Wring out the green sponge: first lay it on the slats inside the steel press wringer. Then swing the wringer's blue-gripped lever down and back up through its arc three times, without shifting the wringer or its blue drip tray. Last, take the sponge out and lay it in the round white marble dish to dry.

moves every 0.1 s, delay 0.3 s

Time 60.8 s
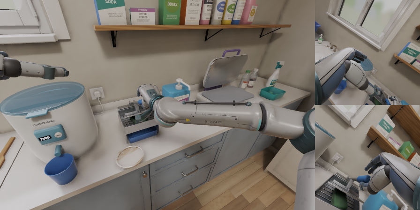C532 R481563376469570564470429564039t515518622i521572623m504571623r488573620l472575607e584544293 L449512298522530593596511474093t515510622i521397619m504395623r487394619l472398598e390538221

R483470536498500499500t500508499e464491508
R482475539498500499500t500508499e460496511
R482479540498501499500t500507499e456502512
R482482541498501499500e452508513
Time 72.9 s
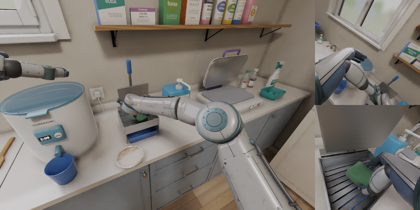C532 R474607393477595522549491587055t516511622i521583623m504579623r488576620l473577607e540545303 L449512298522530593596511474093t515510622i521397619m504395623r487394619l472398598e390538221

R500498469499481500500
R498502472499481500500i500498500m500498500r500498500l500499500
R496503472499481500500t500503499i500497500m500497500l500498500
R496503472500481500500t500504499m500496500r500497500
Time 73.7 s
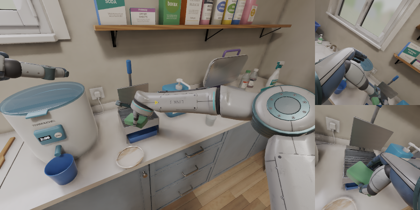C532 R475597368470595511505491599052t516513622i521582623m504578623r488575620l473575607e565537296 L449512298522530593596511474093t515510622i521397619m504395623r487394619l472398598e390538221

R491507476499481501500
R492509478500481500500
R493512482500481500500r500498500
R495516487499481500500
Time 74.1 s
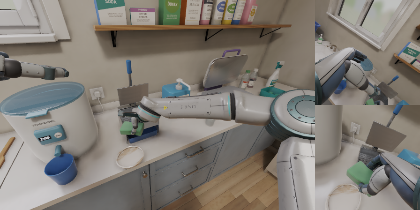C532 R471599356468595501477491597050t516513622i521581623m504577623r488574620l473574607e572540296 L449512298522530593596511474093t515510622i521397619m504395623r487394619l472398598e390538221

R496519490499481500500
R497521493500482501500
R498521496500484501500
R499520498500485500500
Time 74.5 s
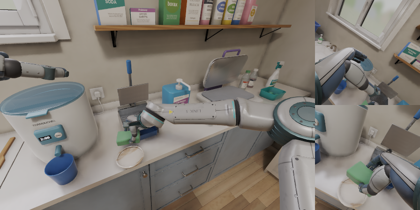C532 R469605348470595491450492586050t516514622i521581623m504576623r487574620l473574607e576546299 L449512298522530593596511474093t515510622i521397619m504395623r487394619l472398598e390538221

R500517500500488500500
R500514500500491500500
R500508500500495500500
R500502500
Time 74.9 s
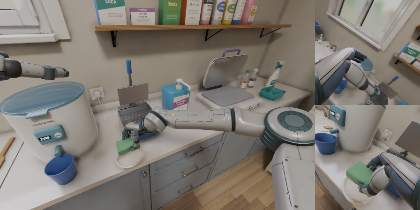C532 R468614346472595485431491572050t516514622i521580623m504576623r487574620l473574607e577555303 L449512298522530593596511474093t515510622i521397619m504395623r487394619l472398598e390538221

hold
hold
R500512501
R500523502
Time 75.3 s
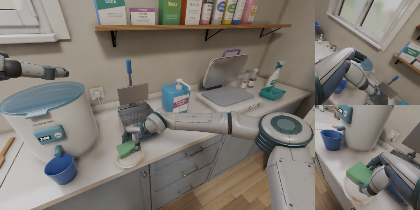C532 R468617346473595483426491567050t516514622i521580623m504576623r487574620l473574607e577557303 L449512298522530593596511474093t515510622i521397619m504395623r487394619l472398598e390538221

R499526502
R499523501
R500518500
R500514499
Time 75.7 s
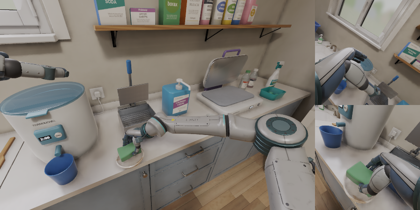C532 R467626347473595483426491567050t516514622i521580623m504576623r487574620l473574607e576560305 L449512298522530593596511474093t515510622i521397619m504395623r487394619l472398598e390538221

R500507500
hold
hold
hold
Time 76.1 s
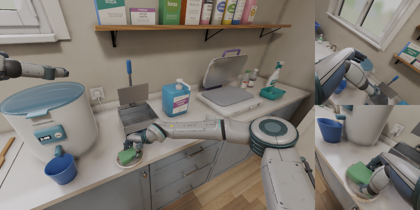C532 R468630347473595483426491567049t516514622i521580623m504576623r487574620l473574607e575562306 L449512298522530593596511474093t515510622i521397619m504395623r487394619l472398598e390538221

Rt499502500i500499500m500499500r500501500l500501500
Rt499497500i500504500m500506500r500508501l499507499
Rt499492500i500509500m500513500r500515500l500513498
Rt500491500i500509500m500514500r500515500l500512497
Rt500492500i500507499m500510500r500511499l500510497
Rt500496500m500504500l500507498
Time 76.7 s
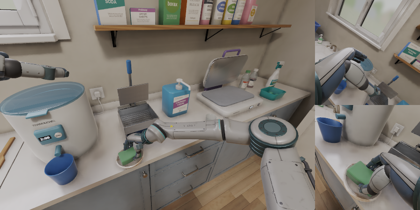C532 R468630347473595483426491567060t515509622i521586623m504583623r487582620l472581606e575562306 L449512298522530593596511474093t515510622i521397619m504395623r487394619l472398598e390538221

Rt500499500i500501500
hold
R500493500
R500479500
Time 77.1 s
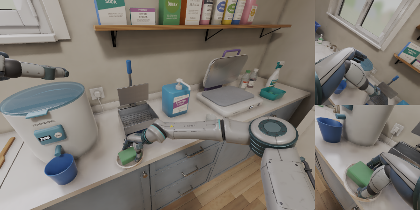C532 R468630347473595483426491567075t515502622i521592622m504592623r487592619l472592603e575562306 L449512298522530593596511474093t515510622i521397619m504395623r487394619l472398598e390538221

R503465499
R508455495
R516453490
R526459485
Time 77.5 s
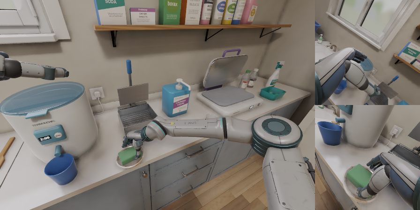C532 R468622347473595483427491567074t515502622i521592622m504592623r487593619l472592603e577560304 L449512298522530593596511474093t515510622i521397619m504395623r487394619l472398598e390538221

R531466483
R531471483
R527477485
R521482488
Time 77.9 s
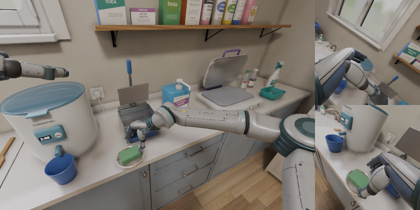C532 R480602340473595484427491567074t515502622i521592622m504592623r487593619l472592603e588555296 L449512298522530593596511474093t515510622i521397619m504395623r487394619l472398598e390538221

R514488492
R506495497499500500500
R501500500
hold
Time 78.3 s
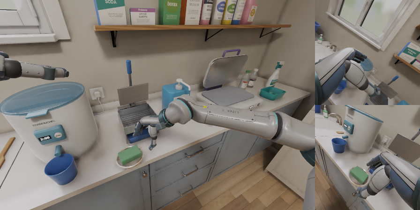C532 R488596336473595484427491567074t515502622i521592622m504592623r487593619l472592603e597555289 L449512298522530593596511474093t515510622i521397619m504395623r487394619l472398598e390538221

hold
hold
hold
hold
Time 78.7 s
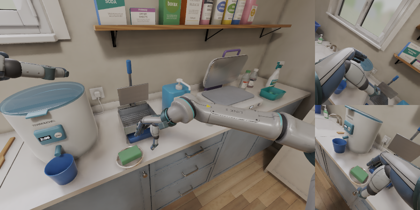C532 R488595335473595483427491567074t515502622i521592622m504592623r487593619l472592603e598555289 L449512298522530593596511474093t515510622i521397619m504395623r487394619l472398598e390538221

R500500500
hold
hold
hold
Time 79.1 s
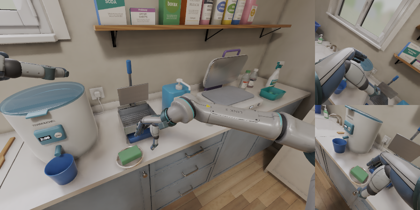C532 R488596335473595483427491567074t515502622i521592622m504592623r487593619l472592603e598555289 L449512298522530593596511474093t515510622i521397619m504395623r487394619l472398598e390538221

hold
hold
hold
hold
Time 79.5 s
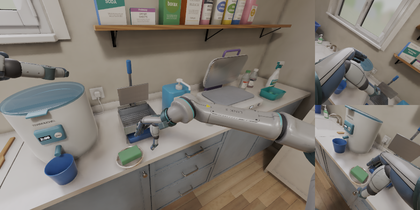C532 R488595335473595483427491567074t515502622i521592622m504592623r487593619l472592603e598555289 L449512298522530593596511474093t515510622i521397619m504395623r487394619l472398598e390538221

done
